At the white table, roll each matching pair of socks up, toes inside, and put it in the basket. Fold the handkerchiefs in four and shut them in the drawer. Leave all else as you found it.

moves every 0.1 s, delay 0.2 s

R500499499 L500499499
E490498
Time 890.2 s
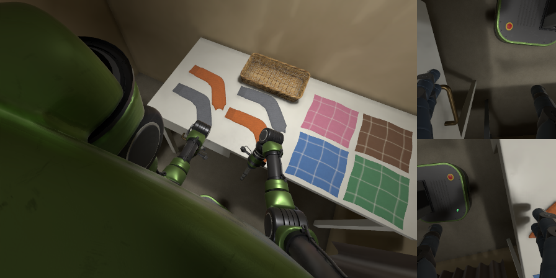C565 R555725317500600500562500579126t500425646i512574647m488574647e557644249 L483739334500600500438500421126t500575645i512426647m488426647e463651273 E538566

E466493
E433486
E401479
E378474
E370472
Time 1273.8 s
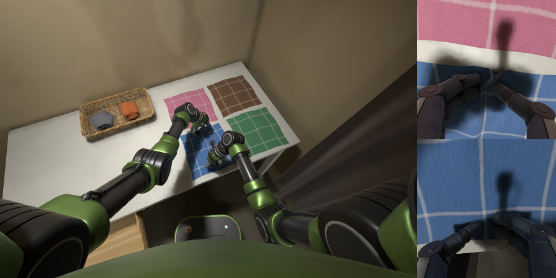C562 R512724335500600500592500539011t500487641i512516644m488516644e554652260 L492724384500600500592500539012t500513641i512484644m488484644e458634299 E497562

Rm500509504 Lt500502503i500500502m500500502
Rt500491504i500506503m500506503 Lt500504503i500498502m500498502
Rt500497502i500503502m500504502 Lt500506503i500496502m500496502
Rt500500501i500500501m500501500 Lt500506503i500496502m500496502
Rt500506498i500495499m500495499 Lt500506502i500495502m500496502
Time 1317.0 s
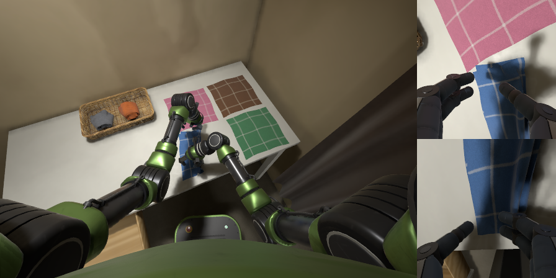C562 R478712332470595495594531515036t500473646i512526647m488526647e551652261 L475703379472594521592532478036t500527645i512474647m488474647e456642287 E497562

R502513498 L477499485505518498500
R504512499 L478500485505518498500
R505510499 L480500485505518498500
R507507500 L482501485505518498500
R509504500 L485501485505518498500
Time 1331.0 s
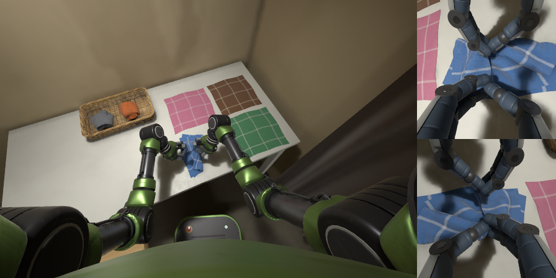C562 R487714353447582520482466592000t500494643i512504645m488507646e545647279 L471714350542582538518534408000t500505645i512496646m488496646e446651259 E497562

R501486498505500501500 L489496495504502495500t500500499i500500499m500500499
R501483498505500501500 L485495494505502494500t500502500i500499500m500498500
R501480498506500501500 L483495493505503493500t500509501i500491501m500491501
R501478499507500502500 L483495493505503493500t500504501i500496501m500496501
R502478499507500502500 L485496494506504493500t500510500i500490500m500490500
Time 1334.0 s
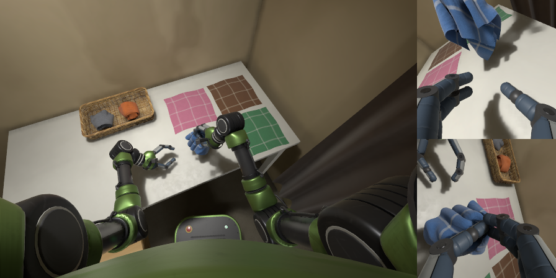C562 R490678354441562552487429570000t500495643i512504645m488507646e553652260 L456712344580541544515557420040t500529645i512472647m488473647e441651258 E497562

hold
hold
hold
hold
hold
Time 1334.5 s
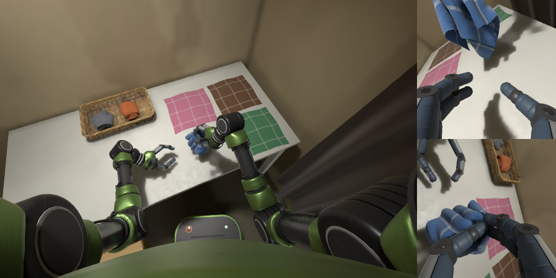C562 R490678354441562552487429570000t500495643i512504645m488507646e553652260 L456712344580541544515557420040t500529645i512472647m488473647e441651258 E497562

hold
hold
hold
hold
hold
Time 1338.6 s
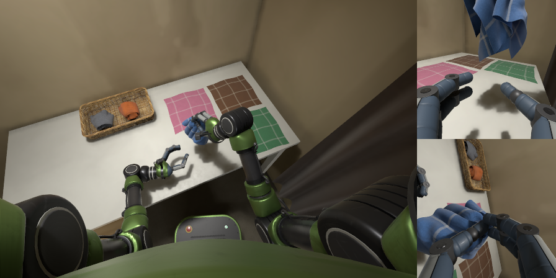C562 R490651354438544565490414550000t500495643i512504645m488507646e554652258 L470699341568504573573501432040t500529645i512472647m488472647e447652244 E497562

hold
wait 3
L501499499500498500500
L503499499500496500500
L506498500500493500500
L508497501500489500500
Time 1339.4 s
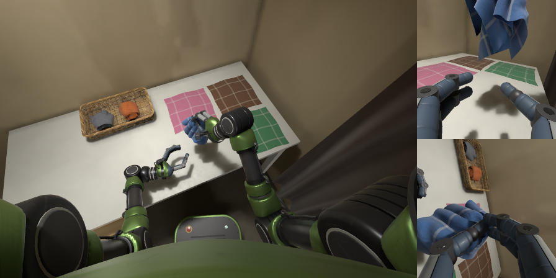C562 R490650354438544565491414550000t500495643i512504645m488507646e554652258 L470699341567503574574500433040t500529645i512472647m488472647e447652243 E497562

L510497501500486500500
L511496501500483500500
L512496501500482500500
L512496502500481500500
L512496502500481500500
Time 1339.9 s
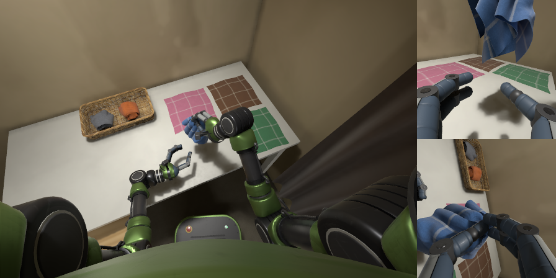C562 R490650354438544565491414550000t500495643i512504645m488507646e554652258 L474698343553504585585500447040t500529645i512472647m488472647e450652234 E497562

L511496502501482500500
L511496501501483500500
L509497501500486500500
L507498500500489500500
L504498500500493500500
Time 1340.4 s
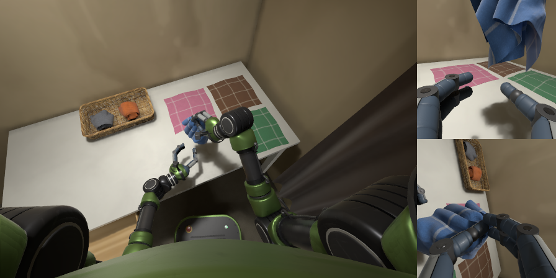C562 R490650355438544565491414550000t500495643i512504645m488507646e554652258 L478697345527503596596500473040t500529645i512472647m488472647e447650222 E497562

L503499499500496500500
hold
hold
hold
hold
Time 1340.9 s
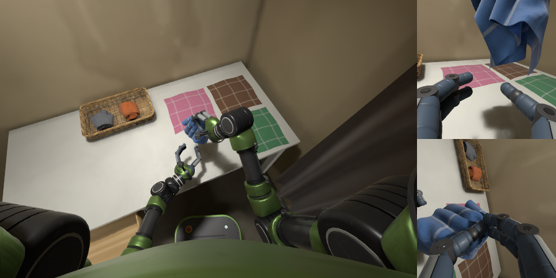C562 R490650355438544565491414550000t500495643i512504645m488507646e554652258 L480696345516504599599500484040t500529645i512472647m488472647e443649220 E497562

L501500500501500500500
L501501503502501500500
L501503506503501500500
L502505510505501499500
L503506513506501499500
L503506514507502499500
L503506515506502499500
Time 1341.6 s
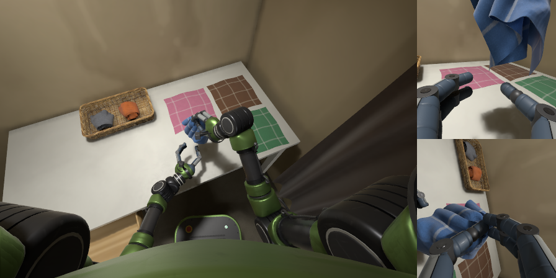C562 R490650355438544565491414550000t500495643i512504645m488507646e554652258 L480697347517500599599500483040t500529645i512472647m488472647e443650224 E497562

L503504515505501499500
L504502516504501499500
L504500516
L504498516
L503495515
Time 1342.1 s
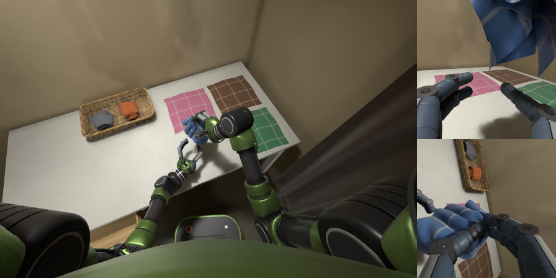C562 R490650354438544565491414550000t500495643i512504645m488507646e554652258 L482700354519491598598500481040t500529645i512472647m488472647e445652235 E497562

L503493513
L502491510
L502490507t500496500i500504500m500504500
L501489503501500500500t500496499i500503499m500503499
L501490501t500497500i500503500m500503500
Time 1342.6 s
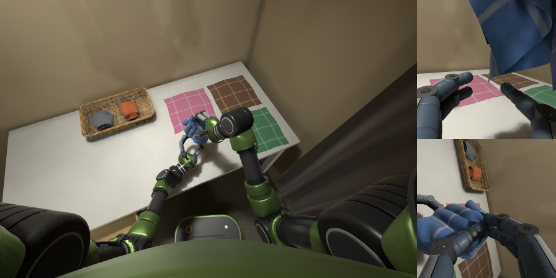C562 R490650354438544565491414550000t500495643i512504645m488507646e554652258 L483698361519490598598500481040t500529645i512472647m488472647e446652240 E497562

L500493499t500496499i500504499m500504499
L500495499t500491497i500507498m500507498
Lt500498500i500501500m500501500
Lt500502501m500498501
hold
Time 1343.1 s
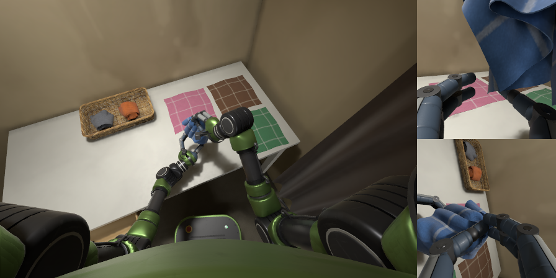C562 R490650354438544565491414550000t500495643i512504645m488507646e554652258 L483694362519489598598500481028t500523644i512478646m488478646e446652239 E497562

Li500498501
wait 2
Lt500496499i500503499m500503499
L500498499t500497500i500504500m500503500
Lt500496500i500505500m500505500
L500498499t500498500i500502500m500502500
Lt500492497i500506498m500506498
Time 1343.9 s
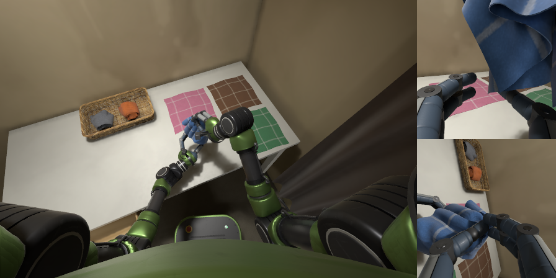C562 R490650354438544565491414550000t500495643i512504645m488507646e554652258 L483694362519489598598500481027t500522645i512478646m488478646e446652239 E497562

Lt500499500i500502500m500501500
Lt500495499i500505499m500504499
Lt500503502i500498501m500498501
Lt500497499i500503499m500503499
Lt500500501i500500501m500501501
Lt500497499i500503499m500502499
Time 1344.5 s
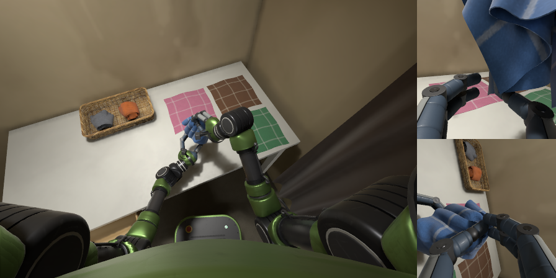C562 R490650354438544565491414550000t500495643i512504645m488507646e554652258 L483693362519489598598500481017t500517645i512483646m488483646e446652239 E497562

Lt500492497i500507498m500506498
Lt500501500i500501500m500500501
Lt500498500i500502500m500502500
Lt500505503i500497502m500497502
Lt500497499i500502499m500503499
Lt500500501i500500501m500501501
Lt500497499i500503499m500503499
Lt500492497i500506498m500506498
Lt500500501i500501500m500501500
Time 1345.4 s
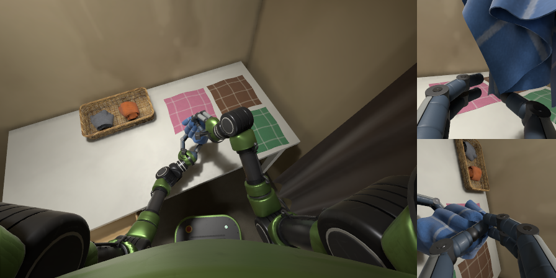C562 R490650354438544565491414550000t500495643i512504645m488507646e554652258 L483693362519489598598500481009t500513644i512488646m488487646e446652239 E497562

Lt500497499i500502499m500503499
Lt500505502i500497501m500497501
Lt500497499i500502500m500502500
Lt500502502i500499502m500500502
Lt500498500i500501500m500501500
Lt500502502i500499501m500500501
Lt500497499i500503499m500503499
Lt500499501i500501501m500502501
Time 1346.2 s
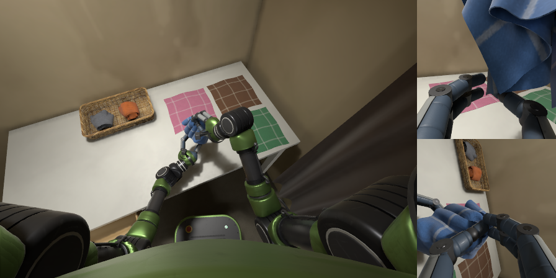C562 R490650354438544565491414550000t500495643i512504645m488507646e554652258 L483693362519489598598500481003t500511645i512490646m488490646e446652239 E497562

Lt500496501i500503501m500504501
Lt500497501i500503501m500504501
Lt500495500i500505500m500505500
Lt500494500i500506500m500506500
Li500506499m500506499
Lt500496498i500504498m500505498
Lt500488494i500510495m500511495
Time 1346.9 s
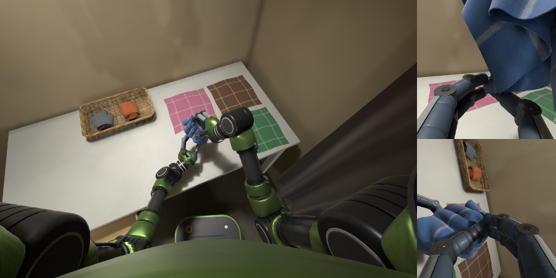C562 R490650354438544565491414550000t500495643i512504645m488507646e554652258 L483693362519489598598500481000t500507646i512494647m488494648e446652239 E497562

Lt500482491i500515493m500515493
Lt500480490i500516493m500516492
Lt500481490
hold
hold
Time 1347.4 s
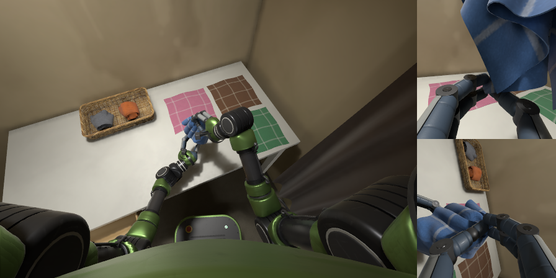C562 R490650354438544565491414550000t500495643i512504645m488507646e554652258 L483693362519489598598500481000t500505646i512495647m488496647e446652239 E497562

R501500499 L500499499500500501500
L499498498
R502502500500499500500 L496496497499501504500
R502503500 L493494495499501507500
R503505501499499500500 L489491492499502511500
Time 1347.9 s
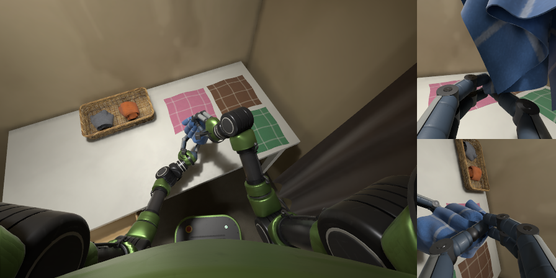C562 R490650354438544565491414550000t500495643i512504645m488507646e554652258 L483693362519490598598501481000t500505646i512496647m488496647e446652239 E497562

R504506501498499501500 L486489490498502514500
R505507502498499501500 L484487489498503515500
R505507502498498501500 L483487489498503516500
R504507502498498500500 L483487489498503517500
R505507503498498500500 L484486489498502517500
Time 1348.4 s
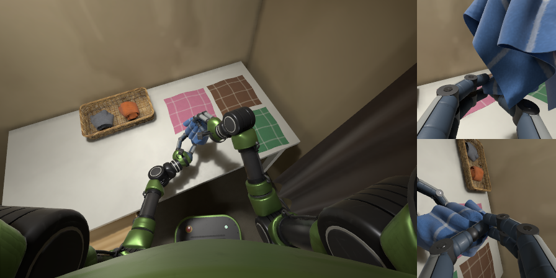C562 R491653355437545563491414551000t500495643i512504645m488507646e554652258 L479690359524496597596517477000t500505646i512496647m488496647e446651231 E497562

R505508502498498500500 L485485490498502517500
R505508502498499501500 L487484491498503517500
R506507502497499501500 L490482492498503517500
R507507502497499501500 L492481492498503518500
R507507502497498501500 L494479492498503518500
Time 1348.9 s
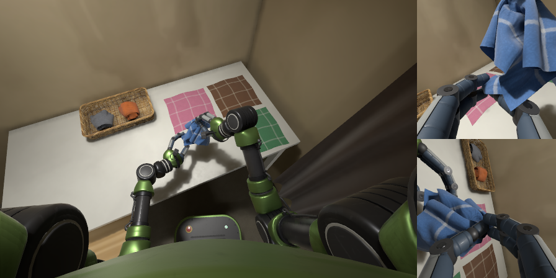C562 R493657357434546560489416553000t500495643i512504645m488507646e554652259 L471684354528506596587540472000t500505646i512496647m488496647e449650223 E497562

R507508502 L495478493498503518500
R507508502498498500500 L495478493498503518500
R507508502498499500500 L495479494498503518500
R507507502497499500500 L495478494498503518500
R507508501497499501500 L495478494498503518500
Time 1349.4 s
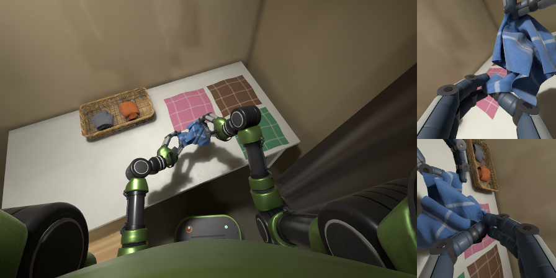C562 R496660358433548556489418557000t500495643i512504645m488507646e554652260 L468675351530517594571561466000t500505646i512496647m488496647e450649219 E497562

R506508502497498501500 L495478493498503518500
R506507502498498501500 L496478494498503518500
R505507501497498501500 L498478495498503518500
R504506501497498501500 L500478496498503518500
R503506501497498501500 L503478497498503518500
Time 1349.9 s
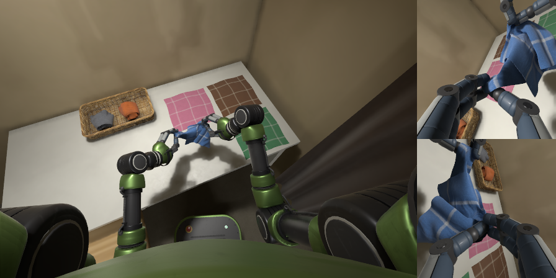C562 R499664359431549552489421560000t500495643i512504645m488507646e554652261 L466666348528529592550577461000t500505646i512496647m488496647e449649219 E497562

R502506500497498501500 L504477498498503518500
R501506499496497501500 L505477499498503517500
R500506499496497501500 L505479499498502516500
R500504499497498501500 L504482499498502514500
R500503499498499501500 L503485499498502512500
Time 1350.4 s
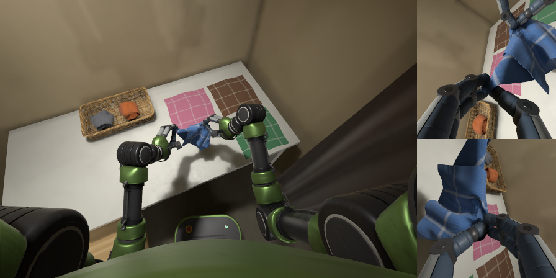C562 R500667360428551547488424563000t500495643i512504645m488507646e554651264 L467656347523539589524587456000t500504646i512496647m488496647e445650225 E497562

R501502499 L502490499499501508500
R501501499499499500500 L501494499
hold
hold
hold
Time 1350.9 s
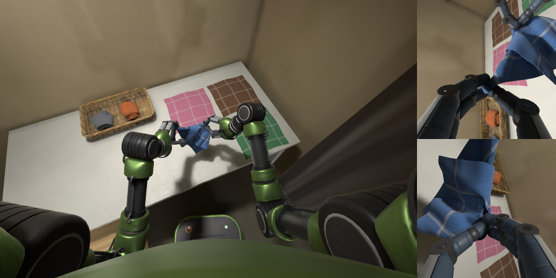C562 R500669359426551544487426566000t500495643i512504645m488507646e554651265 L468651347518544588509588454000t500504646i512496647m488496647e444651231 E497562

hold
R500498499 L501498499
R500492499e500493500 L501492498e500493501
R500484499e500484500 L500483498e500484500
R500475499e500477500 L500475499e500477501
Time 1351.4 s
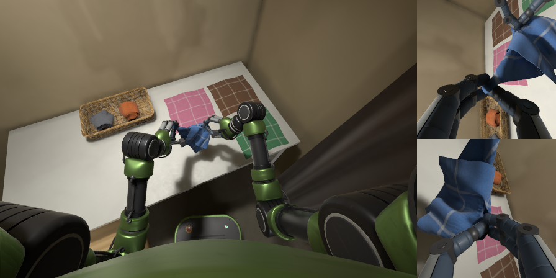C562 R500669360426552543487426566000t500495643i512504645m488507646e554651265 L468650348518544588509588454000t500504646i512496647m488496647e444651232 E497562

R500470499e500474501 L500469499e501475504
R500470499e500474501 L500470499e501475504
R500472499e500475501 L500472499e500475502
R500474499e500475500 L500475499e500475501
R500474499e500475500 L500474499e500475501
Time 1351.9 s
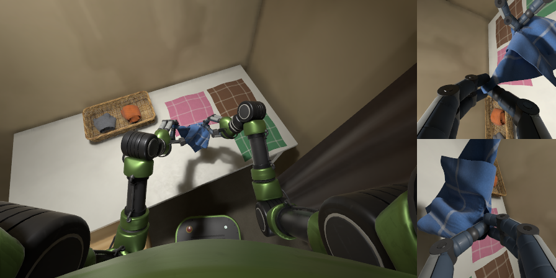C562 R500668360426552543487426566000t500495643i512504645m488507646e554651266 L468649348518544588509588454000t500504646i512496647m488496647e444652233 E497562

R500476499e500475499 L500475498e500475500
R501481499e500475498 L500480498e500475497
R501489499e501483498 L500489498e499482496
hold
hold
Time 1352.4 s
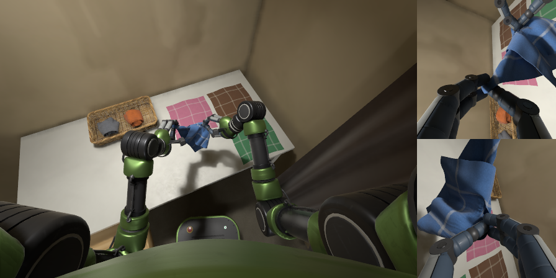C562 R500668360426552543487426566000t500495643i512504645m488507646e554651266 L468649347518544588509588454000t500504646i512496647m488496647e444651232 E497562

R500499499
hold
hold
hold
hold
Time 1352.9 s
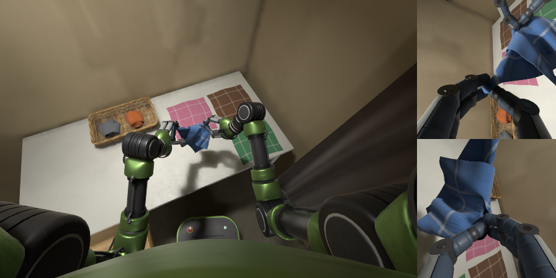C562 R500669360426552543487426566000t500495643i512504645m488507646e554651265 L468650347518544588509588454000t500504646i512496647m488496647e444651231 E497562

hold
Rt500501500i500501500m500497499
Rt500495501i500506501m500502500
Rt500492502i500509502m500505501
R501499500t500491502m500505500
hold
R501499499t500495500i500505500m500505500
Rt500497500
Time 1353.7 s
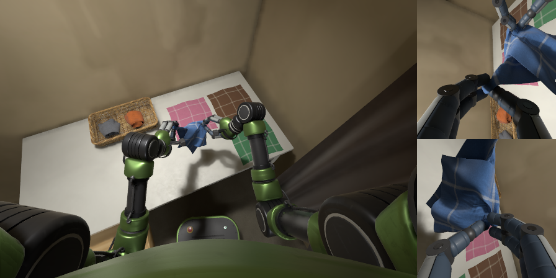C562 R500669360426552543487426566005t500488645i512511646m488511646e554651265 L468650347518544588509588454000t500504646i512496647m488496647e444651231 E497562

R502500499t500496500i500504500m500504500
R505500499t500496500i500505500m500504500
R508501499t500496500m500504500
R512502500t500495500i500505500m500505500
R515503500i500504500m500504500
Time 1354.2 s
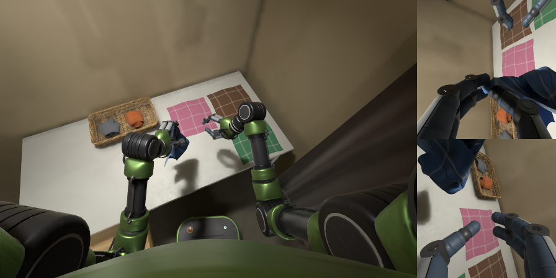C562 R501669360426552543487426566017t500482645i512517647m488516646e554651265 L468650347518544588509588454000t500504646i512496647m488496647e444651231 E497562

R517503500t500495500i500506500m500506500
R517504499500500501500t500496500
R516505499499501502500
R514508497498501504500t500496500i500504500m500504500
R511512494495502507500
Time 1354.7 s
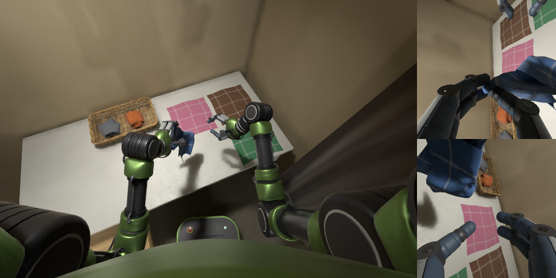C562 R507671360426551543487426566031t500475645i512524647m488523646e555651265 L468650347518544588509588454000t500504646i512496647m488496647e444651231 E497562

R507517490493503510500
R504521487490504513500
R502524486489504515500
R501525485489504517500
R501525485489504517500
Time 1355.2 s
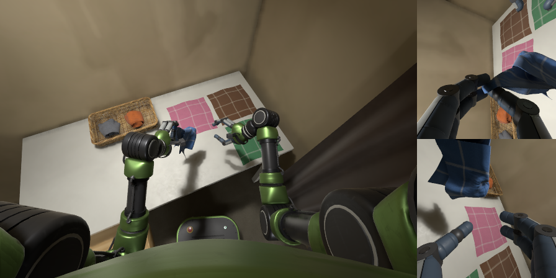C562 R512677357422546542498431572039t500471645i512527647m488527646e557652261 L468650347518544588509588454000t500504646i512496647m488496647e444651231 E497562

R501525485488504517500
R501525485488504517500
R500526485488504517500
R499526485488504517500
R497526485488504516500
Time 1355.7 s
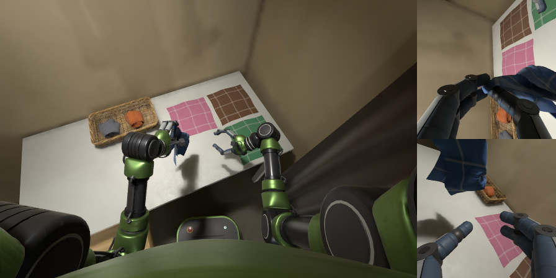C562 R512688351414531540519448583039t500471645i512528647m488527646e557652258 L468650347518544588509588454000t500504646i512496647m488496647e444651232 E497562

R495527485488504516500
R493527485488504516500
R491528486488504517500
R490528487489504517500
R490527487489504516500
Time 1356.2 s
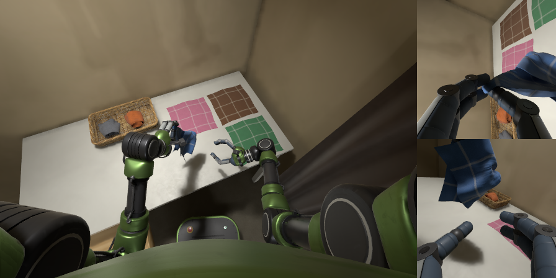C562 R510700345410516541536472589039t500471645i512528647m488527646e558652259 L468650347518544588509588454000t500504646i512496647m488496647e444651232 E497562

R492523488490504513500
R494519490492503511500
R496512493495502507500
R498506496497501504500
R499502497
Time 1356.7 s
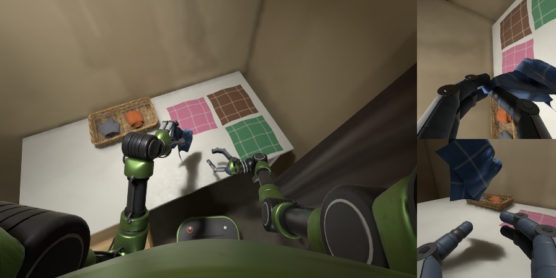C562 R506711340411501545545496589039t500471645i512528647m488527646e558651267 L468650347518544588509588454000t500504646i512496647m488496647e444651231 E497562

hold
hold
hold
hold
hold
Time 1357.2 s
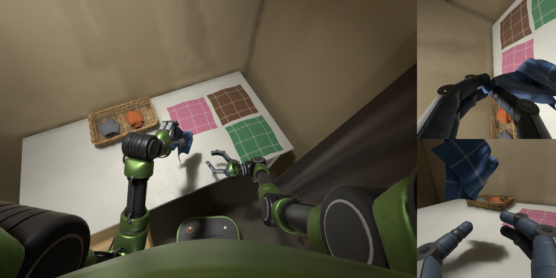C562 R506713339411499546546500589039t500471645i512528647m488527646e558650270 L468650347518544588509588454000t500504646i512496647m488496647e444651231 E497562

R499499499
R498498498
R496495495500501500500
R494492492500502500500
R490487489501504501500
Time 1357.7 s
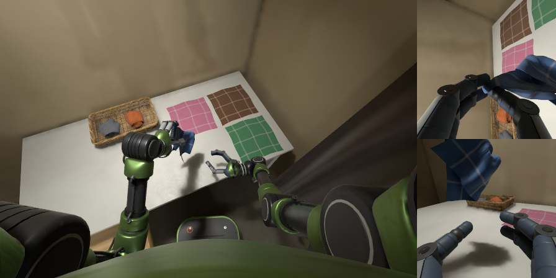C562 R506713339411500546546500589039t500471645i512528647m488527646e558650270 L468650347518544588509588454000t500504646i512496647m488496647e444651231 E497562

R487483486501505501500
R485480484501505501500
R484479483501505501500
R484479483501505501500
R484479483500506501500
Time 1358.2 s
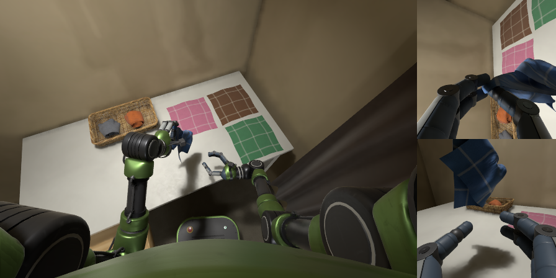C562 R501707335414499551551500586039t500471645i512528647m488527646e557652255 L468650347518544588509588454000t500504646i512496647m488496647e444651231 E497562

R485479483500506501500
R485479483501506502500
R485479483501505502500
R486480484501505501500
R488483486501504501500
